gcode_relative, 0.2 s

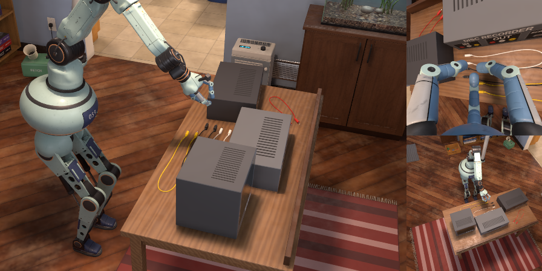R 601 -32 226, 58 28 -77, -43 -70 -57, 16, tips 0 -21 144, 11 6 143, -11 6 143. Base. Camera 997 -1728 1307, -19 79 -58, 97 26 3

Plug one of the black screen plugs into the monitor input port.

G91 G1 X10.8 Y13.7 Z-18.6 A3.6 B1.0 C6.3 S0.0
M100 (thumb) 0.0 3.4 -1.3
M100 (index) -3.9 -2.4 -1.9
M100 (middle) 3.9 -2.4 -1.9
